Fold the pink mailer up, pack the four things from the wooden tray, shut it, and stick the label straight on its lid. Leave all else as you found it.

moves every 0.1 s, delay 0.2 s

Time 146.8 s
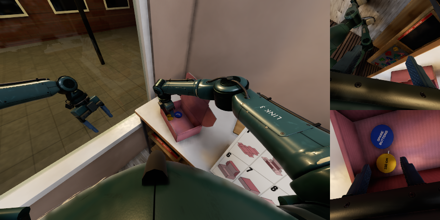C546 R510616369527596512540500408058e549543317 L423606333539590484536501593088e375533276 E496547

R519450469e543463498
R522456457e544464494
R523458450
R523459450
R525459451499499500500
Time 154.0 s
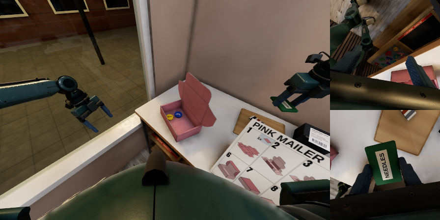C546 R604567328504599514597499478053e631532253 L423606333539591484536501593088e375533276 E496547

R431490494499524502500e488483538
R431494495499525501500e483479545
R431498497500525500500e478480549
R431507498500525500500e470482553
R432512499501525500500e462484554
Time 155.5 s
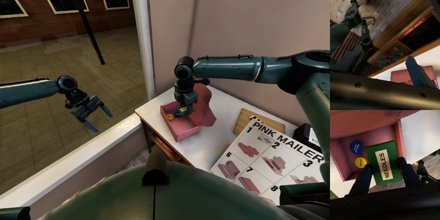C546 R523599349516599506539499408053e580531314 L423606333539591484536501593088e375533275 E496547

R496518516
hold
R500501501
hold
hold
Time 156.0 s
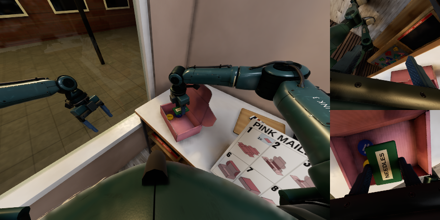C546 R520607357516599506540500408053e574536316 L423606333539591484536501593088e375533275 E496547

Re496489502
hold
Re492477501 Le499500500
R500501500e489471501
Re489473500
Re490481500
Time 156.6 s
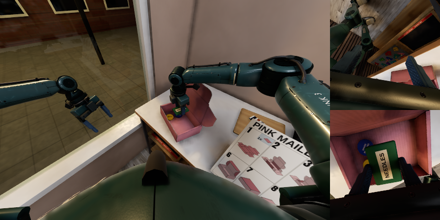C546 R520607357516599507540500408053e571527316 L423605333539591484536501593088e375532275 E496547

hold
hold
R500502500
R500516499
R499531498e493515503
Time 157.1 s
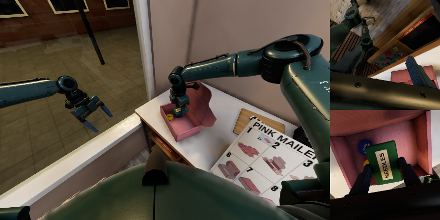C546 R520608357516599506539500408053e568523316 L423606333539591484536501593088e375533276 E496547

R499542497e488520504
R498545498501499499500e489526503
R499541498e490527502
R499535499e494525500
R500527500500500501500e499525499
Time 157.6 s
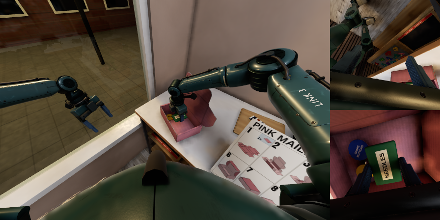C546 R520627356517598507540500408053e563535318 L423606333539591484536501593088e375533276 E496547

R500520500500500501514e499520499
R500510500500500500510e499509499
R499503499
hold
hold
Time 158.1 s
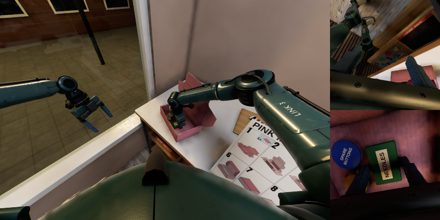C546 R520638356516598507540500408063e562543317 L423606333539591484536501593088e375533276 E496547

hold
R500484501
R500467501
R501453503
R502447502e513467498
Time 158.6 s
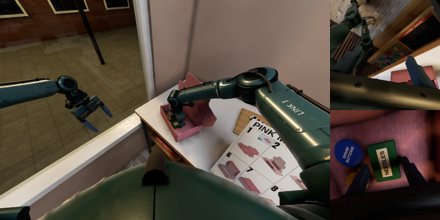C546 R520628356516598507540500408063e564538317 L423606333539591484536501593088e375533276 E496547

R503444497e514463496
R506444488e519464493
R510447475e525465489
R513450464e529465485
R515451458e531467481
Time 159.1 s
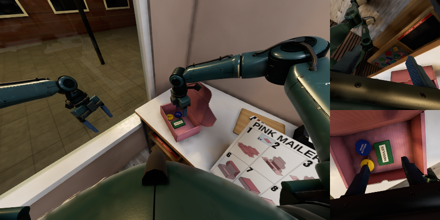C546 R522601351516598507540500408063e574519314 L423606333539590484536501593088e375533276 E496547

R516452458e530470479
R523454461500500499500e533474475
R532457466500500498500e537477470
R545463474500501497500
R555470484500501497500
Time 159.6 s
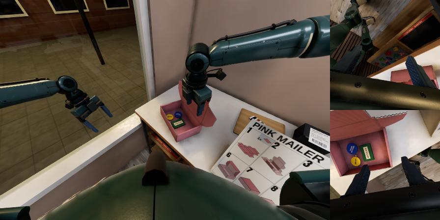C546 R534576330517598508541501409063e593504301 L423606333540590484536501593088e375533276 E496547

R562477493501500496500
R565483500501500496500
R567489506500500496500e537516461
R567494511500500497540e530519465
R565499517500500497540e524521471
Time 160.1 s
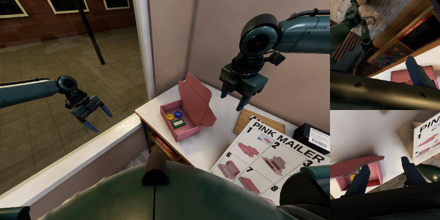C546 R566564326522597510541501409063e616507279 L423606333540590484536501593088e375533276 E496547

R565505523500500498539e518521477
R563508526e512518484
R563510527e508514489
R563511527e505510494
R562513527500499499500
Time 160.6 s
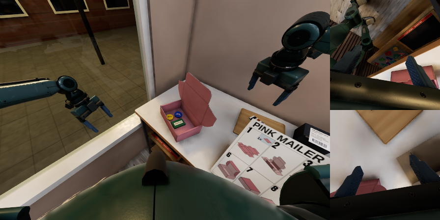C546 R599565338523597510541500409101e625517268 L423606333539591484536501593088e375533276 E496547

R558519526
R552528524
R542539519
R531548514
R522554510e498518509
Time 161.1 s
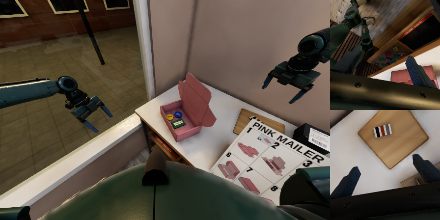C546 R627578350523597510542500409104e625522270 L423606333539591484536501593088e375533276 E496547

R515557507501499499500
R513559506
R512557506
R510550505
R508540503
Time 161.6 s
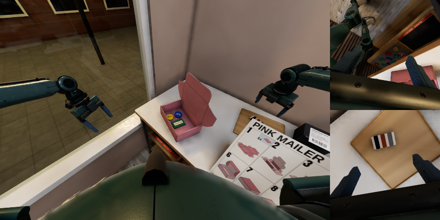C546 R637610355523597511542500409104e623531277 L423606333539591484536501593088e375533276 E496547

R505523502
hold
R501501500
hold
hold
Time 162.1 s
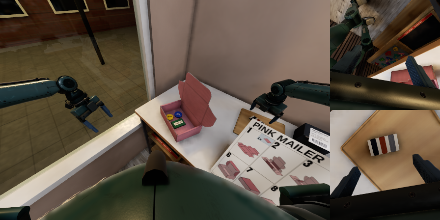C546 R638618355524596511542500409104e621535281 L423606333539591484536501593088e375533276 E496547

hold
R509513504
R518526508
R519535509
R516536507500500501500
R509531504
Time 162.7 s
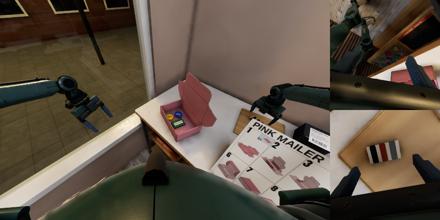C546 R645629358524597511542500409104e617541287 L423606333539591484536501593088e375533275 E496547

R503522501
R500512500
hold
R500502500
R500502500500501500460
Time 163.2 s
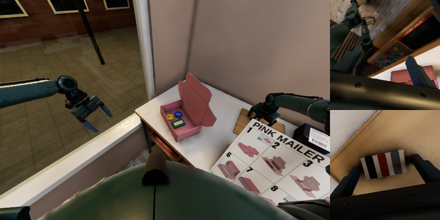C546 R647637359523597511542500409104e612549291 L423606333539591484536501593088e375533276 E496547

R500502500500501500460
R500502500500500500460
R500502500500500500460e498497504
R500502500500500500460e498497503
R500502501500500500490e499500501
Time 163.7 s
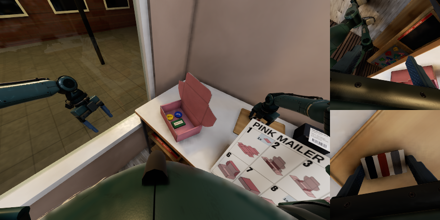C546 R647637359523597511542500409079e612548292 L423606333539591484536501593088e375533276 E496547

R500500500500500500490
R500489500500500500490
R500475501
R500460501500500500500
R500453500
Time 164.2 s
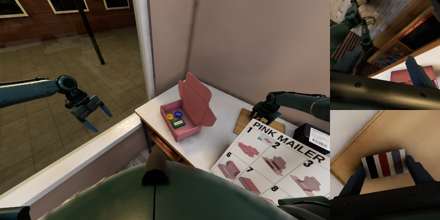C546 R647630359523597511542500409079e614544290 L423606333539591484536501593088e375533276 E496547

R500455500
R500464500
R500480500
R500493500
hold
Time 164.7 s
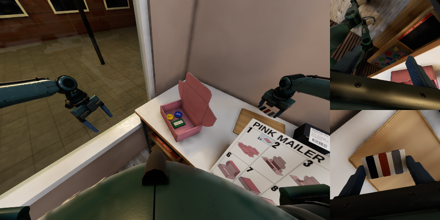C546 R647612359523597511542500409079e619534284 L423606333539591484536501593088e375533276 E496547

hold
R494485497500498500500
R487469494500496500500e510484482
R480453490500494500500e512478477
R476444487500492500500
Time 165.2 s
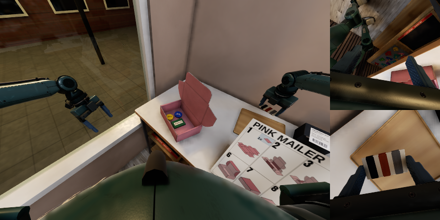C546 R643603357523597512546500411079e621531280 L423606333539591484536501593088e375533276 E496547

R472441486499491500500
R469442485499491500500
R461449481499490500500
R452459478499488500500
R445471475499487500500
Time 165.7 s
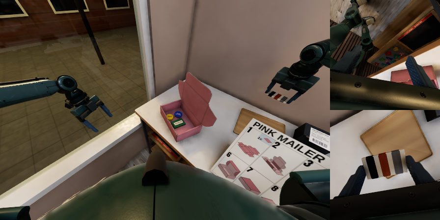C546 R625573349521596516561500421079e627524267 L423606333539591484536501593088e375532276 E496547

R440481473499487501500e503498491
R437487472499486501500e501495496
R437490473499486501500e498493503
R436491473499485501500e496492508
R435492474499485501500e494488513
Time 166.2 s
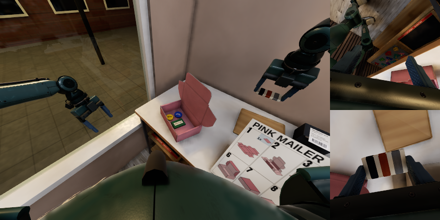C546 R592564334516596521579500439079e628523264 L423606333539591484536501593088e375533276 E496547

R433497478499483501500e488480521
R431502484499480501500
R429509491499477501500
R430515497499476501500
R430520501499474501500e464486545
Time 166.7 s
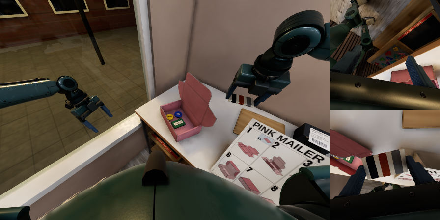C546 R556565326509596525596499470079e620513277 L423606333539591484536501593088e375533276 E496547

R432525505500473501500e461490544
R443535513500473502500
R454546521499474502500
R471554528499476501500
R485557531500479501500e486529519
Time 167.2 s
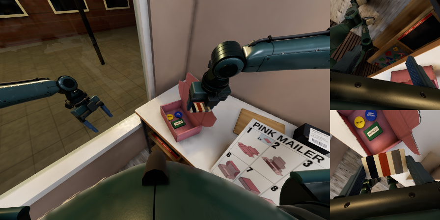C546 R529580331497597526599499514079e601512299 L423606333539591484536501593088e375533276 E496547

R494549528501484501500e491524512
R497537521501489501500
R498521512500494501500
R499508505
R500501501500499500500
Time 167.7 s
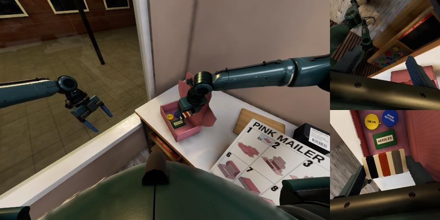C546 R524601344490597524592500539079e596524305 L423606333539591484536501593088e375533275 E496547

hold
hold
hold
Re495489501
R499501499e490479502
R499500500e487475502
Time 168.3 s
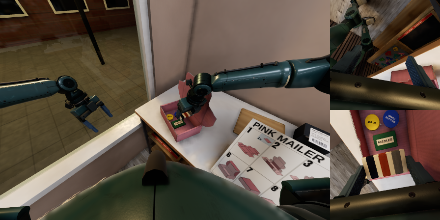C546 R524602344490597524592500540079e595522306 L423606333539591484536501593088e375533276 E496547

Re487475501
Re487476500
hold
hold
hold
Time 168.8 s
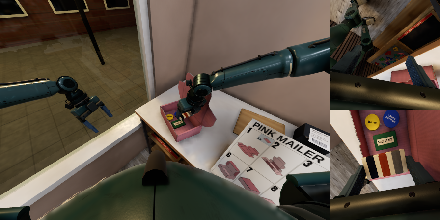C546 R524602344490597524592500540079e589511306 L423606333539591484536501593088e375533276 E496547

R501514499e502513503
R502529499e505530506
R503539499e508545506
R503542499e506542504
R503543499e499535504
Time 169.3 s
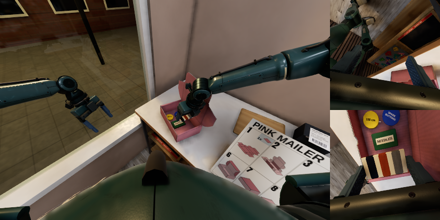C546 R525610344490597524592500540079e591522308 L423606333539591484536501593088e375533276 E496547

R502540499e494527505
R501535499
R500529499e495522502
R500523500e500522499
R500516500500500500514e501518498
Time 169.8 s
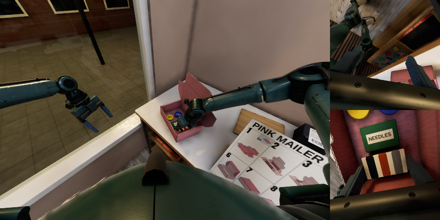C546 R526632344490597524592500540079e589538310 L423607333539591484536501593088e375533276 E496547

R500509500500501500510
hold
R500500500500500500500
hold
hold
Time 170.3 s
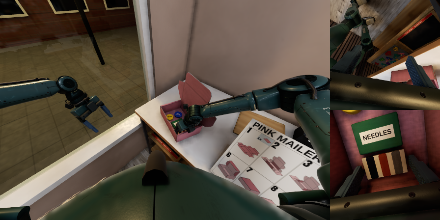C546 R526638344490597524592500540089e589542310 L423606333539591484536501593088e375533276 E496547

hold
R500485500
R499469501
R497456501
R494449500e506470497 Le500500500
R489448496502501500500e502470498
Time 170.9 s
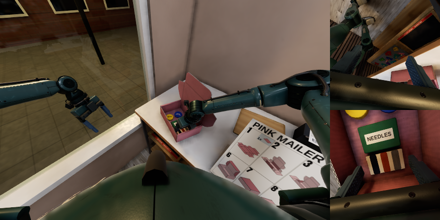C546 R525626344490597524592500539089e592536309 L423606333539591484536501593088e375533276 E496547

R482452489505503501460e499474499
R474462479509506503460
R467472472513507504460
R464478468514508504460
R463478468515509504460
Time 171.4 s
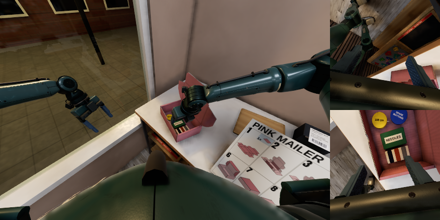C546 R514603335489592537595498532067e589525309 L423606333539591484536501593088e375533276 E496547

R462478467515509505460e450497517
R464479468514509505460e441497514
R469482472512508504460
R476486478510506503500
R487492487506503502500
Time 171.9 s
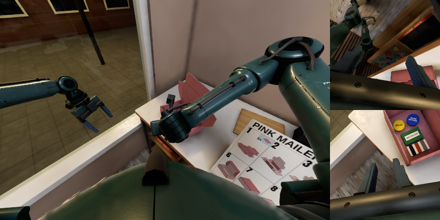C546 R494591318490577564599499516018e563524317 L423606333539591484536501593088e375533276 E496547

hold
R500500500
hold
hold
B501501494
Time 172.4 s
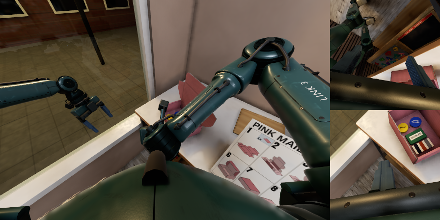C546 R491589315491574566599500514000e555524317 L423606333539591484536501593088e375533276 E496547

B502503484
B503506472
B504509462
B505511452
B506512443
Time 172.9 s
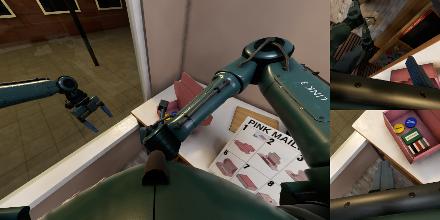C546 R491589315491574566599500514000e555524318 L423606333539591484536501593088e375533276 E496547

B507513435
B508514430
B509516426
B509517422
B509516422
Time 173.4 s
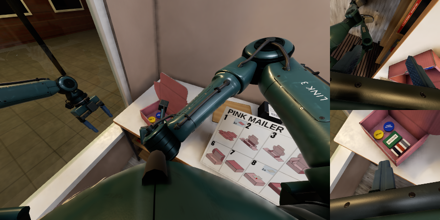C546 R491589315490574566599500514000e556524318 L423606333539591484536501593088e375533276 E496547

B509516423
B509516425
B508515430
B508513435
B507512442
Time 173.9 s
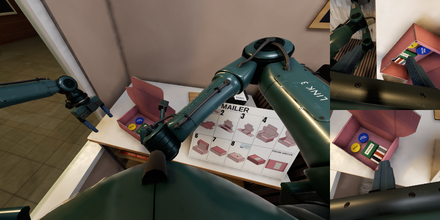C546 R491590315490574566599500514000e556524317 L423606333539590484536501593088e375533276 E496547

B505510451
B504508461
B503506471
B502504483
hold
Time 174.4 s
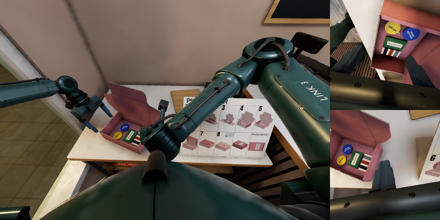C546 R491589315490574566599500514000e556524317 L423606333539591484536501593088e375533276 E496547

R500500500
hold
hold
R501501502501500500500 L499501501
R506507513505500501500 L494508507
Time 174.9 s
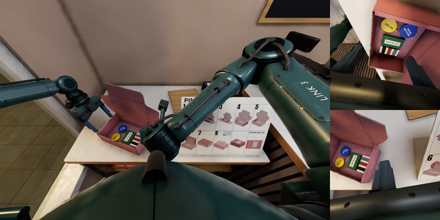C546 R491590315491574566599500514000e556524317 L423606333539591484536501593088e375533276 E496547

R511514525509500502500 L488516515
R512518534511501502500 L485522520
R510518536511500501500e509508500 L484524521501500500500
R505515534509500501500e505505500 L486521517
R500513533506500501500e503505500 L490517512
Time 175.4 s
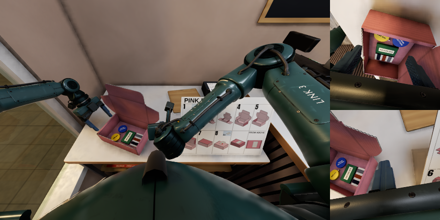C546 R496597331489562578599500514000e561528318 L416616342539591484536500593088e379538281 E496547

R498512532504500501500e502505500 L496514507
R498511528504500501500 L499514502
R498506517 L500514500
R498503504500499500500 L499516500500500500500
R490503496496497499500 L499517500
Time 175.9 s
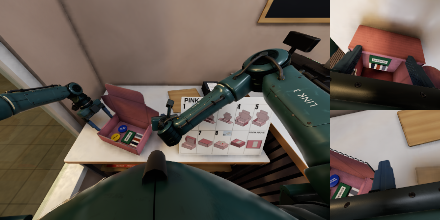C546 R496602344489556582599500514000e561531318 L414621345540590486536499593087e382542285 E496547

R483505491492495498500
R478507488489492498500
R475510487486490497500e492494500
R473513489484490496500e488493500
R471515491484493496500e482498500 L500517499499501502500
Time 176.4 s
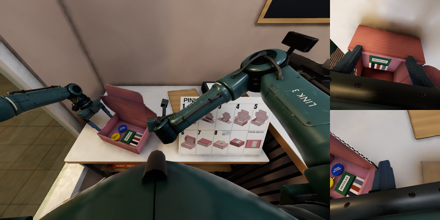C546 R488604339483568572597500524000e558529319 L413621346541590486535499594087e382543286 E496547

R470512495488503497500e471505500
R470509497493512498500e463510499
R469508503496516499500e460514497
R471505510498517500500e462513495
R476504517499516500500e466510493
